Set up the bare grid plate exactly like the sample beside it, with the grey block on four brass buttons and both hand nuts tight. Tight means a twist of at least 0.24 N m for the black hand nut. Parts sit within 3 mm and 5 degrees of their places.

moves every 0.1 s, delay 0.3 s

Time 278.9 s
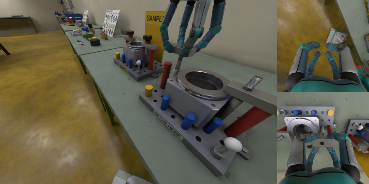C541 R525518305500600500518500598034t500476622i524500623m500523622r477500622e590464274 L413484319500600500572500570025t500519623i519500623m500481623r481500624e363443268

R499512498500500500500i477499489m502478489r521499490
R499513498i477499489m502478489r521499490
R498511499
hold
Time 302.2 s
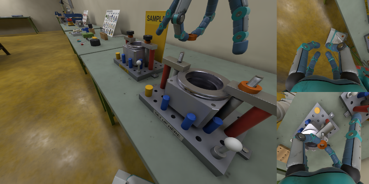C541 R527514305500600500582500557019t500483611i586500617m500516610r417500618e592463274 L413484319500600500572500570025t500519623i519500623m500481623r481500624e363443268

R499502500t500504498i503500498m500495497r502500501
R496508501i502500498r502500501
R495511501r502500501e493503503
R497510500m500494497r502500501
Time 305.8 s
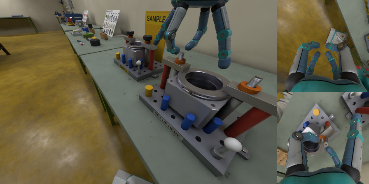C541 R525518305500600500582500557031t500477611i588500616m500522611r415500617e591465274 L413485319500600500572500570025t500519623i519500623m500481623r481500624e363443268

Rt500500501i502500498m500501501
Rt500494505i498500501m500506505r502500501
Rt500480513i491500507m500521513r509500507
Rt500462513i483500511m500534513r517500511
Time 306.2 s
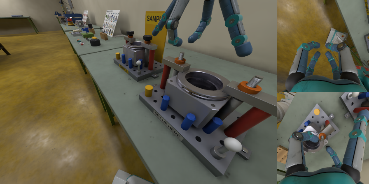C541 R525516305500600500582500557032t500477611i594500610m500523611r405500610e591464274 L413485319500600500572500570025t500519623i519500623m500481623r481500624e363443268

Rt500460507i481500511m500540508r518500510
Rt500470500i485500508m500532501r513500506
Rt500483498m500520498r506500502
Rr500500499
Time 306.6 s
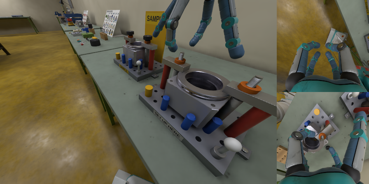C541 R525516305500600500582500557067t500459623i588500615m500539622r414500617e591464274 L413485319500600500572500570025t500519623i519500623m500481623r481500624e363443268

Rm500504499r498500498
R501497500500498500500t500504499i495500500m500497499r501500497
R506492500500489500500t500512500i488500500m500489500r508500497
R512487500500478500500i488500500m500489500
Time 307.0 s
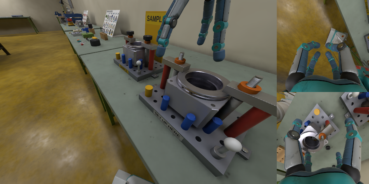C541 R525516305500600500582500557126t500428623i574500623m500571624r431500626e591464274 L413485319500600500572500570025t500519623i519500623m500481623r481500624e363443268

R517490499500470500500t500511500i489500500m500489500
R520496500500466499500t500507500i489500500m500489500r508500499
R520500500500464499500t500506500i489500500m500489500r511500500
R520500500500463500500t500505500i489500500m500489500r511500500
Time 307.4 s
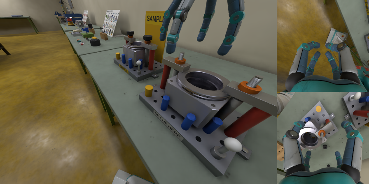C541 R527514305500600500575500566117t500435623i565500624m500565624r437500625e593463273 L413485319500600500572500570025t500519623i519500623m500481623r481500624e363443268

R520499500500463500500t500506500i489500500m500489500r511500500
R520499500500463500500t500507500i489500500m500489500r511500500
R520499500500463500500t500507500i488500500m500489500r512500500e514499492
R521500500500463500500t500508500i488500500m500488500r512500500
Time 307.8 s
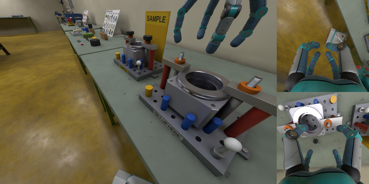C541 R536513306500600500532500595095t500444624i553500623m500553624r446500623e600464270 L413485319500600500572500570025t500519623i519500623m500481623r481500624e363443268

R520500500500463500500t500508500i490500500m500493500r511500500
R520499500500463500500t500509500i494500500m500494500r505500500
R520499500500463499500t500512500i496500500m500496500r505500500
R520500500500463499500t500502499i495500499m500495499r504500499
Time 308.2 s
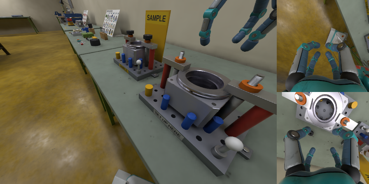C541 R546513306500600500469500595072t500453624i539500623m500539624r460500623e607464266 L413484319500600500572500570025t500519623i519500623m500481623r481500624e363443268

R520500500500463500500t500505498i490500497m500489497r511500497
R519500500500464500500t500502499i499500499m500498499r502500499
R517502500500464500500t500507499i496500499m500495499r505500499
R515506500500464500500t500501501i505500501m500504501r496500501
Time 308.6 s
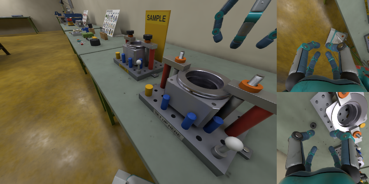C541 R555514306500600500423500564055t500464623i532500623m500533624r467500623e612465262 L413484319500600500572500570025t500519623i519500623m500481623r481500624e363443268

R515512500500469500500i501500500m500501500r500500501e510504491
R515521499500477500500t500500501i504500501m500504501r496500501
R510533499500487500500
R504543499
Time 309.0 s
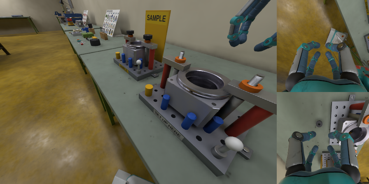C541 R563516307500600500401500514046t500468622i528500622m500528622r472500622e617467258 L413484319500600500572500570025t500519623i519500623m500481623r481500624e363443268

R500548499
R500546499
R500529500
R500510500
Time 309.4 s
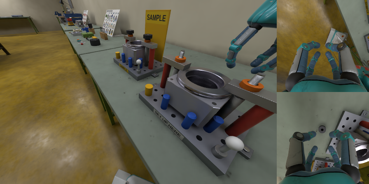C541 R568530306500600500400500492050t500468623i531500623m500531623r469500623e619474256 L413484319500600500572500570025t500519623i519500623m500481623r481500624e363443268

R499500499
R499499499
hold
hold
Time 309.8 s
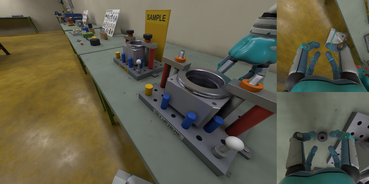C541 R568544307500600500400500492050t500468623i531500623m500531623r468500623e619482256 L413484319500600500572500570025t500519623i519500623m500481623r481500624e363443268

hold
R499508501
R499517503
R499517502
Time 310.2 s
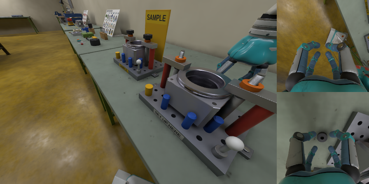C541 R568544307500600500400500492050t500468623i531500623m500531623r468500623e619482256 L413484319500600500572500570025t500519623i519500623m500481623r481500624e363443268

R500511501
R499504499
R499500499
hold
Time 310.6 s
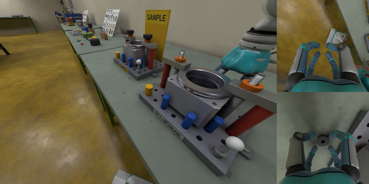C541 R567551308500600500400500492050t500468623i531500623m500531623r468500623e617485256 L413484319500600500572500570025t500519623i519500623m500481623r481500624e363443268

hold
Rt500504500i496500500m500496500r504500500
Rt500505500m500495500
Rt500505500i496500500r505500500
Rt500505500i496500500m500495500r505500500
Rt500505500i496500500m500495500r504500500
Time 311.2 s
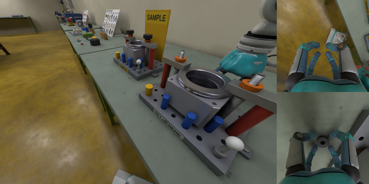C541 R567552308500600500400500492050t500468623i531500623m500531623r468500623e617486256 L413484319500600500572500570025t500519623i519500623m500481623r481500624e363443268

Rt500505500i496500500m500495500r505500500
Rt500505500i496500500m500495500r505500500
Rt500505500i496500500m500495500r505500500
Rt500501500i496500500m500499500r505500500
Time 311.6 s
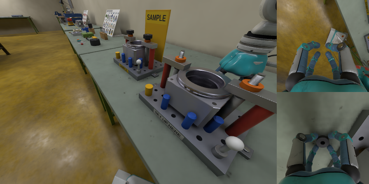C541 R567552308500600500400500492036t500475623i526500623m500525623r474500623e617486256 L413484319500600500572500570025t500519623i519500623m500481623r481500624e363443268

Rt500502499i499500500m500498499r501500500
Rt500510495i487500494m500486493r512500494
Rt500519491i476500487m500474486r524500487
Rt500523487i469500481m500468480r530500480
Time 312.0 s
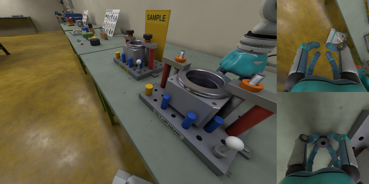C541 R567552308500600500400500492031t500478624i523500623m500523624r478500624e617486256 L413484319500600500572500570025t500519623i519500623m500481623r481500624e363443268

R500496499m500469481r529500482
R500484500i471500483
R500469500
R499457498
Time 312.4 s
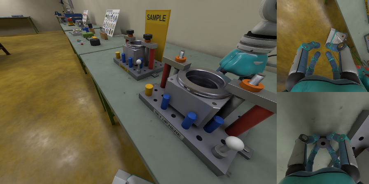C541 R567552308500600500400500492027t500480623i521500622m500521622r480500622e617486256 L413484319500600500572500570025t500519623i519500623m500481623r481500624e363443268

R498453496500498500500e503473501
R495459493500489500500
R493469489500479500500
R491478487500470499500
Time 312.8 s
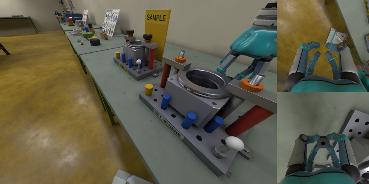C541 R567540307500600500400500492027t500480623i521500622m500521622r480500622e618480256 L413484319500600500572500570025t500519623i519500623m500481623r481500624e363443268

R490483487500465500500
R490485486500463500500
R489486484500463500500
R488488483500463500500
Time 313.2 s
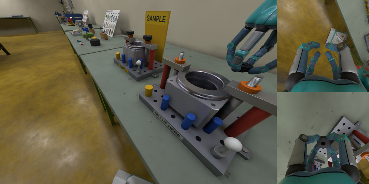C541 R564527303500600500410500457027t500480623i521500622m500521622r480500622e619473256 L413484319500600500572500570025t500519623i519500623m500481623r481500624e363443268

R488488483500463500500
R488487483499464500500
R488487483499464500500
R488488484500463500500
